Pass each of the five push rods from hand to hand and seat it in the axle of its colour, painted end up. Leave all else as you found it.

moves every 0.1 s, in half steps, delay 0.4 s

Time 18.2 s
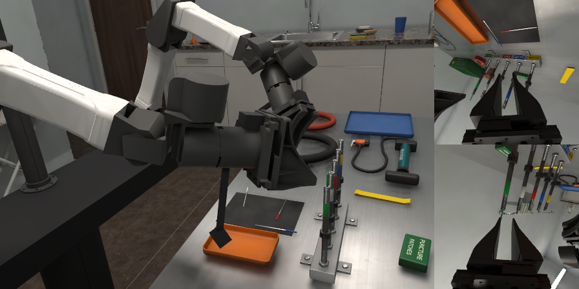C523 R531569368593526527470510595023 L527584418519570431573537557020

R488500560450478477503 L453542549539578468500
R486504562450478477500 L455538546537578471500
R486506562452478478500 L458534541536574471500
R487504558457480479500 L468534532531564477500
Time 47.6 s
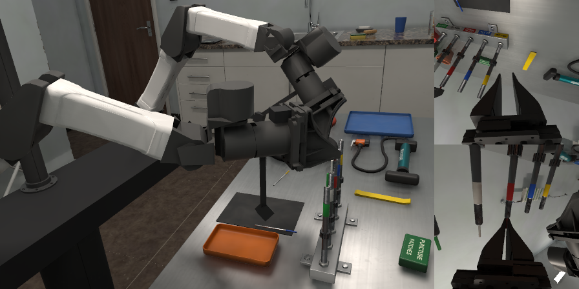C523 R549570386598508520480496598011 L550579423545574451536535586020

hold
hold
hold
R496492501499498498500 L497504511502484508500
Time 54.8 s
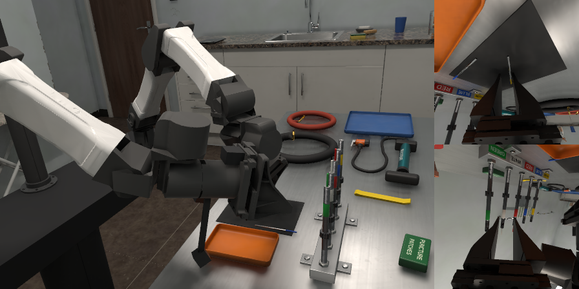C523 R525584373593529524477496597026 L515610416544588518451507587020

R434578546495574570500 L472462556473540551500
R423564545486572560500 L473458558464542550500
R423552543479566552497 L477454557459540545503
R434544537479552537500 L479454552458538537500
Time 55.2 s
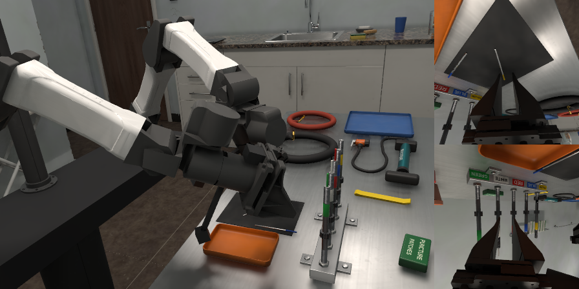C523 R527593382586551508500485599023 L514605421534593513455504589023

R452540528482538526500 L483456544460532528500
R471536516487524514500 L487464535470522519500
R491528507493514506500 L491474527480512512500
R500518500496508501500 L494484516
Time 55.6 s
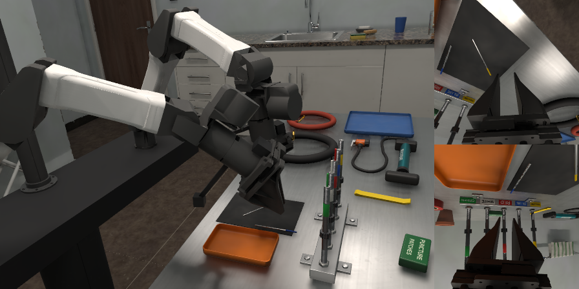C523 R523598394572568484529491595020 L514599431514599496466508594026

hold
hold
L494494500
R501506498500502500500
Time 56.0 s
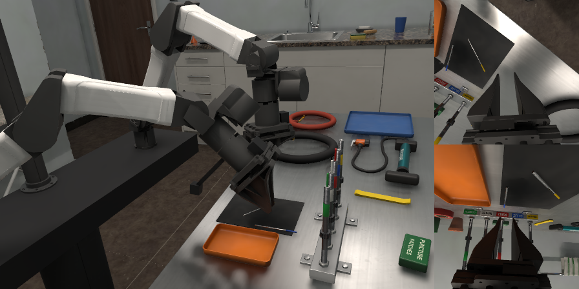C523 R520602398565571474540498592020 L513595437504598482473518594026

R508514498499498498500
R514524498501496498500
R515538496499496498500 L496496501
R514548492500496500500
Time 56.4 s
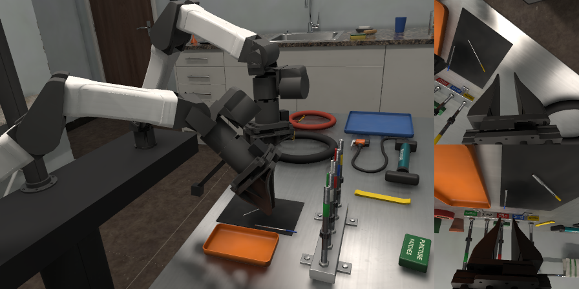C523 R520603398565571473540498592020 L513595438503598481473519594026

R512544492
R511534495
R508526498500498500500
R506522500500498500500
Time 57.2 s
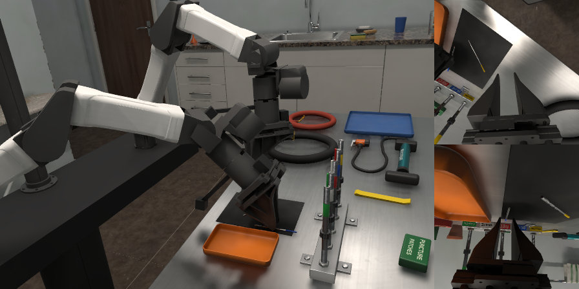C523 R521611396564572473540499592020 L513594438503598481473519594026

R502508501500498500480
hold
hold
hold
hold
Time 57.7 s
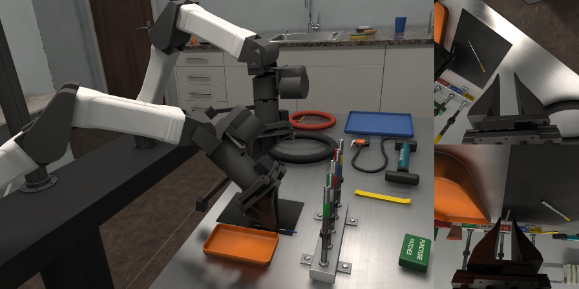C523 R521612396564572473540499592007 L513594438503598481473519594026

hold
R496490509501494502500 L490484494488510503500
R491468521502490501500 L487470489477516508500
R496436545507478494500 L482450486463524510500
R501402568511464487500 L481432485451530512500
R499376598515448479500 L479410485440536509500
R495360620518434470500 L480396487433538506500
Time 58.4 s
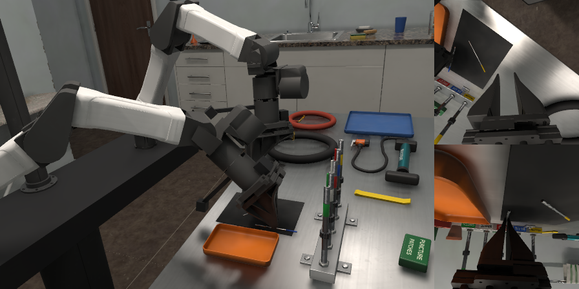C523 R522611397565571474539499592002 L513594438502598479475521594026

R479354631519426465500 L481386491430538501500
R463354635517422464500 L484382494429536497500
R451360628514424463500 L485386498431532492500
R443368616512430463500 L490396501439526490500
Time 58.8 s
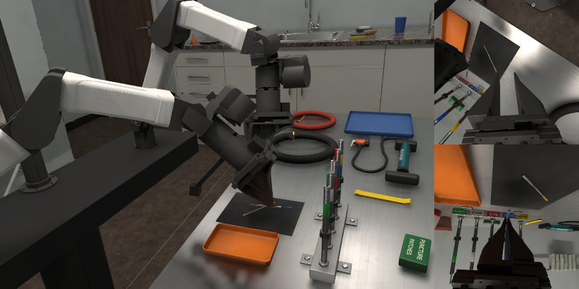C523 R519597407572569489522492597002 L512584437495591458484541590026

R445398584508446471500 L495418504454518490500
R453432555505464480500 L499444504469510492500
R471460529 L499466504482506495500
L498480501
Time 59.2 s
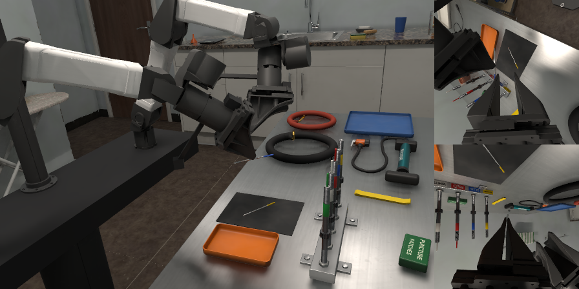C523 R511578424579558519488484598002 L512569438491575434496566575026

R497486505501494496500
R501488504
hold
L499496496
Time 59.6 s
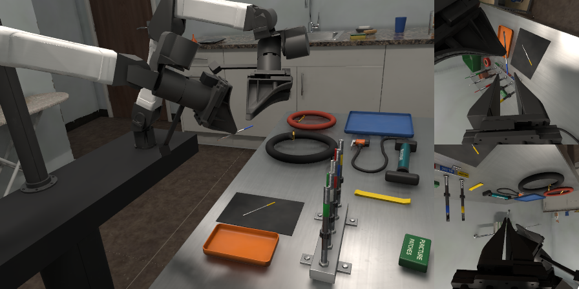C523 R505571430579552532473484595002 L512563439491567426501574567026

L508508485496498495500
L516522475498494492495
L512534468498494494500
L505538465501496498495
L501530475502498499500
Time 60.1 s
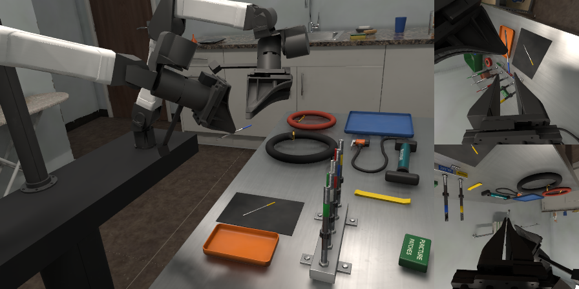C523 R505571430579552533472483595002 L512563438490567426502574567026

L498520486
hold
hold
hold
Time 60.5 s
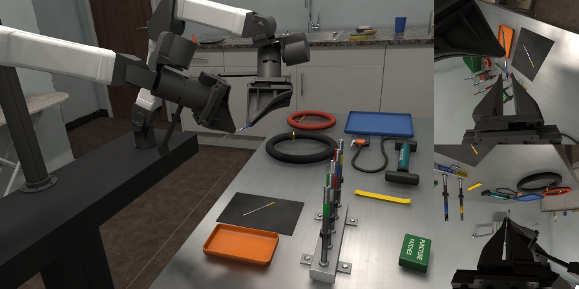C523 R505571430579552533472483595002 L512568434491566426501575567016

L502502499502498499484
L502502499
hold
hold
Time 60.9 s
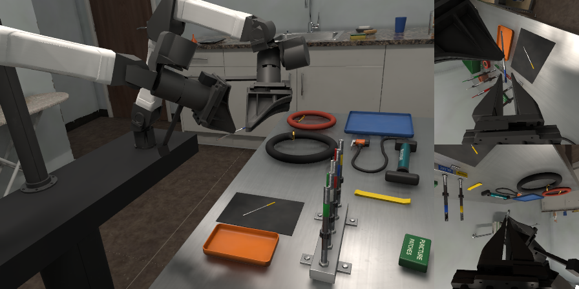C523 R505571430579552533472483595002 L511570433491566426501575567016

hold
hold
R502488501501498496518
hold
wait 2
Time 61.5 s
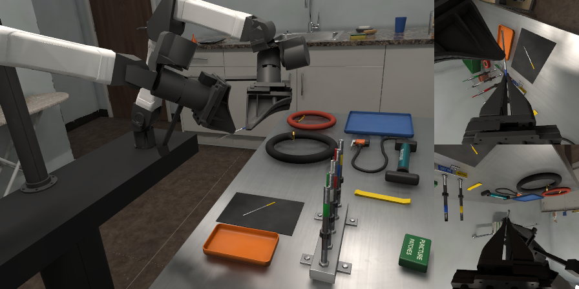C523 R505571430579552533472483594002 L511569433491566426500575566001

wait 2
R495492497499498498500 L509504502502502493500
R488494493497496503500 L518504499502504485500
R486490487495492504500 L533506493504508470500
R485490483491488505500 L549508484504514455500
R488498472486480508500 L569506472505518438500
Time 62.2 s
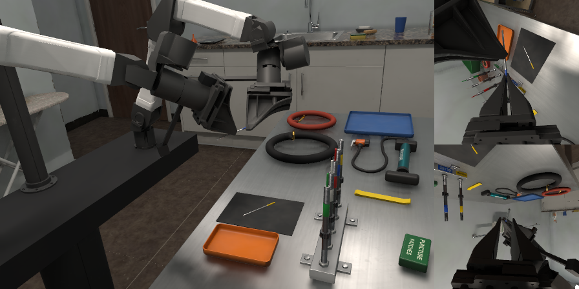C523 R505571430579552533472483594020 L511570433491567426500574567001

R494506464480472510500 L585500461506522426500
R505516453476464509500 L595492452508524417500
R515530444472456510500 L601482444508524412500
R521544434472452510500 L605472439508522410500
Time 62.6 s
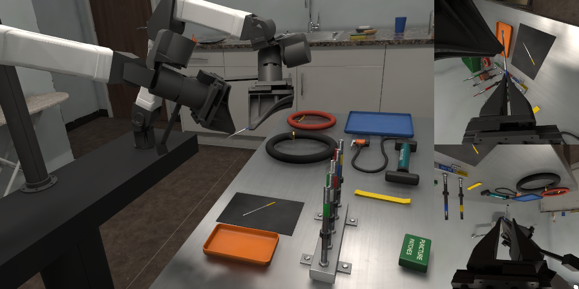C523 R504569429578553533470485594020 L514569432495568427510573567001

R525546426472448510500 L606462435508520410500
R524546425475448507500 L605450431505518409500
R524544425479448506500 L603440429505516409500
R521542428482452503500 L600426426505514409500
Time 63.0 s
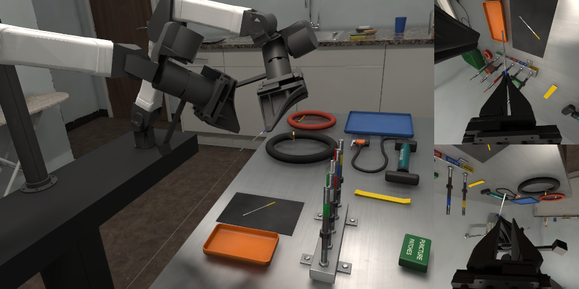C523 R507569422573557537459493591020 L525568425511568428542563565001

R519536434488458501500 L597414425504512410500
R514530446492466500500 L586406424502508412500
R509524458494474500500 L573406427500506419500
R504518472 L557422436500504434500
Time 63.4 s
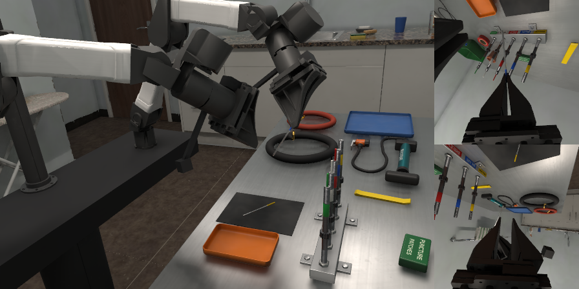C523 R515574409565562544442502582020 L537561414529561427569540561001

R503516481498486501500 L544444448500504450500
R501514487 L529474465502502470500
R498512492 L519500478502500485500
R497510497 L512512490503500495500
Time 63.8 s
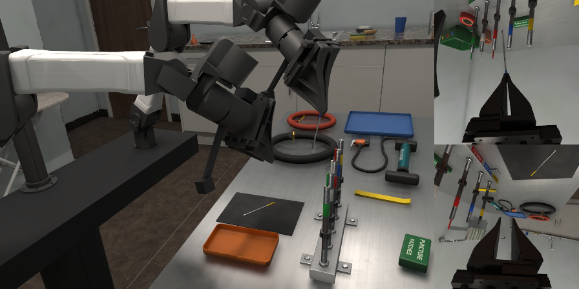C523 R519577400560564549432507573020 L546548402546547424582511556001

R497506497
R498506499 L508506498
hold
hold
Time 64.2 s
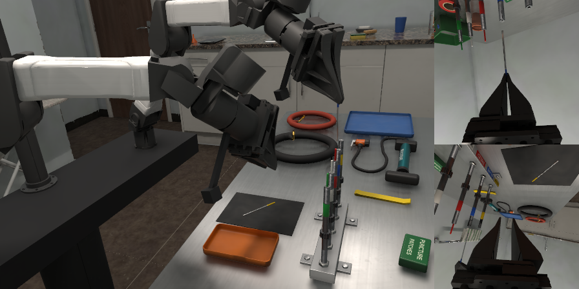C523 R520578397558564551430508571020 L550544397551540423584499555001

hold
hold
L500508500502502501500
L496516501504502505500
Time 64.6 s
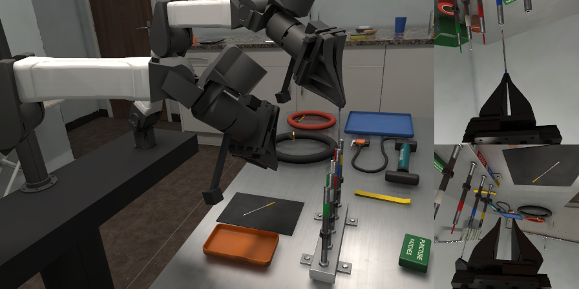C523 R520578397558564551429508570020 L550545396551540424584499555001

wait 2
L496516501
L498518501
L500524500504502505500
L501528498
hold
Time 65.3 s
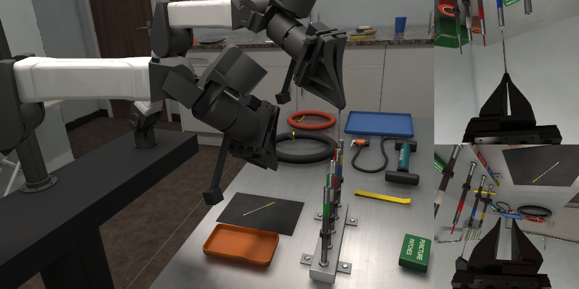C523 R520578397558564551429508570020 L550546397550541424584500555001

hold
hold
hold
L495516505503500503500
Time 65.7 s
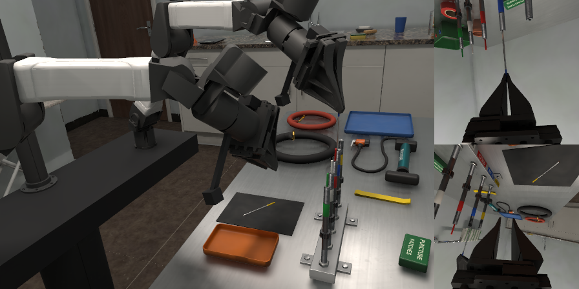C523 R520578397558564551429508570020 L550548396550542424584500555001

L494522510505498503500
L494532510
L494538510
L494550510
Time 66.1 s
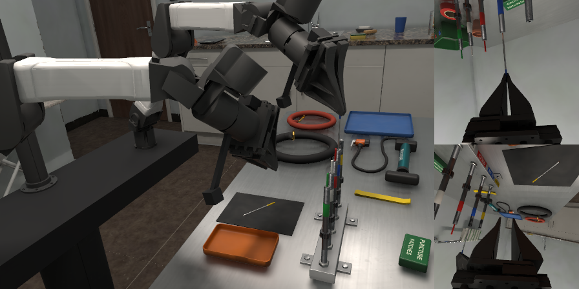C523 R520578397558564551429508570020 L551549396549542424584500555001

L494562508
L494568508505498505500
L496570507
L496562507
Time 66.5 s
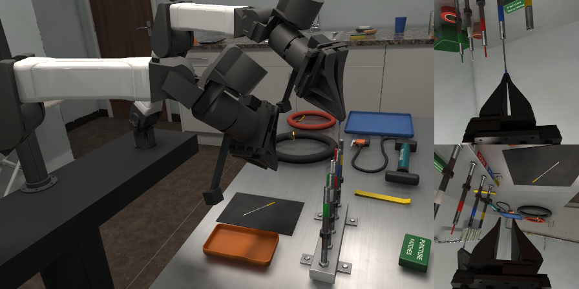C523 R520578397558564551429508570020 L550553396550542424584500555001

L496554507
hold
hold
hold
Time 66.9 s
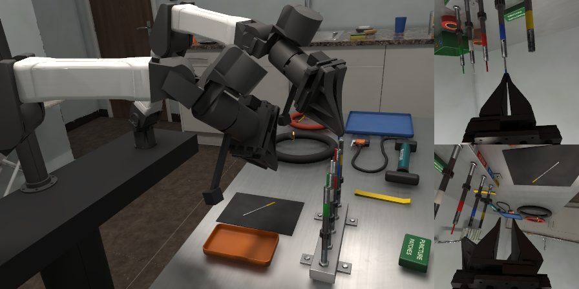C523 R520578397558564551429508570020 L550561396550542424584500555001

hold
L498514507505498503518
L500508506502498501500
L501504504
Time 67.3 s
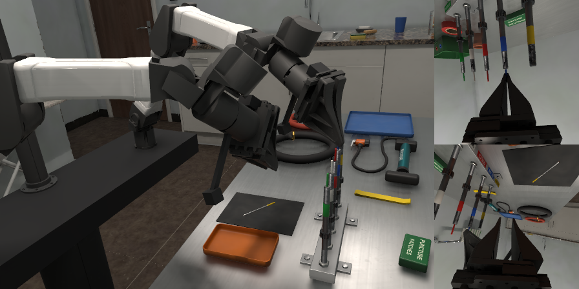C523 R520578397558564551429508570020 L550564396550542424584500555001

L503500503
hold
hold
hold
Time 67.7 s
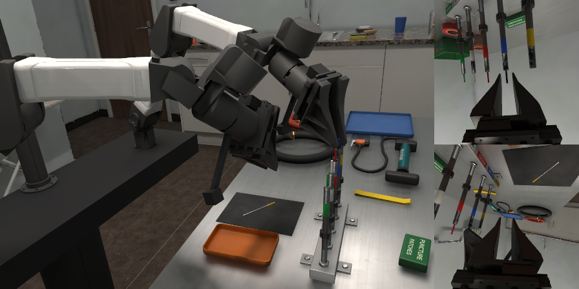C523 R520578397558564551429508570020 L550565397550543425583500555019

hold
R501502504500502500500 L493496510501502502500
R505498509502506499500 L482488518499504504500
R508502512502512501500 L468478528496504514500
R508508514503518503500 L455472533490502524503
R508522521502524508500 L443484535485500542500
R504540530503532512500 L436506537479498558500
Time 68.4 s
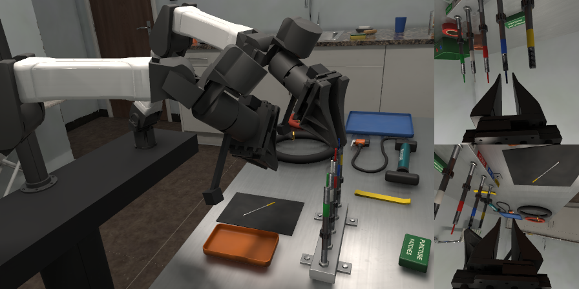C523 R520578398558564551429508570020 L550564398550543425583500555019

R499562546502540516500 L432526538477496573500
R489588565504546522500 L432538540477494581503
R481608572502544522500 L434536537477494581500
R480612568502538520500 L439530536479494574500
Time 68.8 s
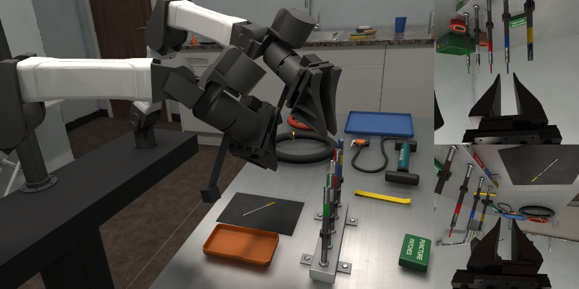C523 R520580401559565548434505575020 L545560403545544423583512555022

R484596546500526515500 L452522530485494556500
R491572527500514508500 L469512523490494538500
R501538510501508502500 L481504514
hold
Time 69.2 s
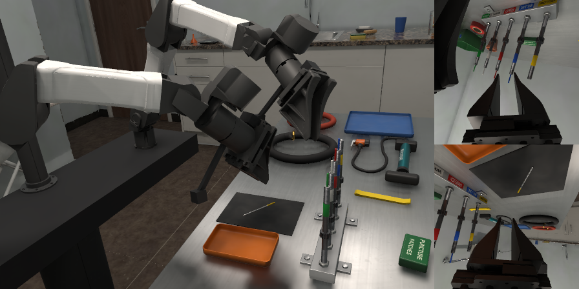C523 R515594412557572539447497585020 L539567410533550420571543556025

hold
L492496500
hold
R504506499500502500500
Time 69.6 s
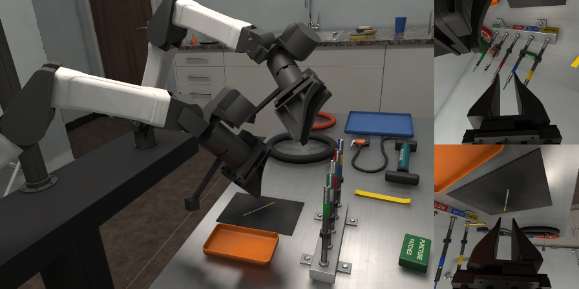C523 R513603415556575536451495587020 L536569413527552419562555556025

hold
hold
R515518502501502496500
R524532504
R524544504
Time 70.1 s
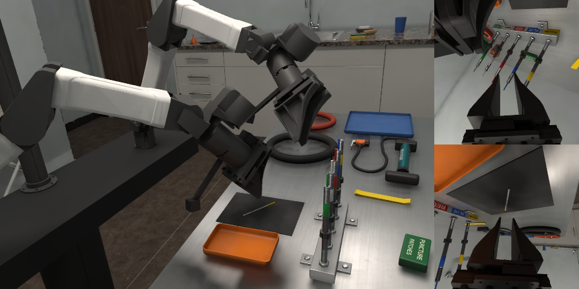C523 R513603415556575535451495587020 L535569413527552419562556556025

R519544503499502498500
R511536501500502500500
R508528500500502500500
R506518500500502500500
